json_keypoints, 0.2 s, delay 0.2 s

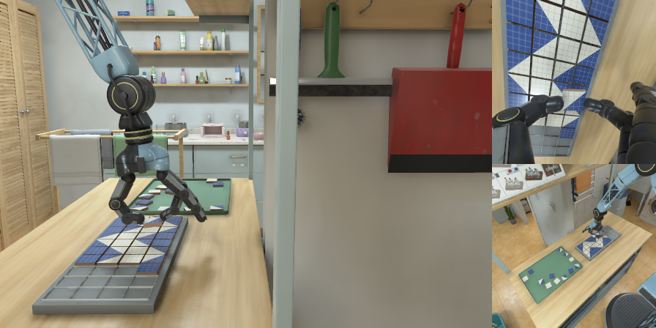R 745 19 77, 11 3 -99, 95 29 12, 32, tips 0 -29 158, 30 106 171, 0 26 160, -30 106 170. Camera 1041 -839 364, -10 98 -18, 99 10 0
{"arm": {"points": [731.3, 15.0, 196.0, 720.0, 11.6, 73.8, 769.2, 26.4, 79.8], "thumb": [0.0, -29.0, 157.9], "index": [30.3, 105.7, 170.7], "middle": [0.0, 26.0, 160.1], "ring": [-30.3, 106.2, 170.4]}}

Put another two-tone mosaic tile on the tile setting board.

{"arm": {"points": [723.9, -79.7, 186.2, 721.6, -80.2, 64.8, 757.7, -74.3, 69.7], "thumb": [0.0, -26.2, 156.8], "index": [30.3, 106.3, 170.5], "middle": [0.0, 22.6, 158.2], "ring": [-30.3, 105.9, 170.6]}}
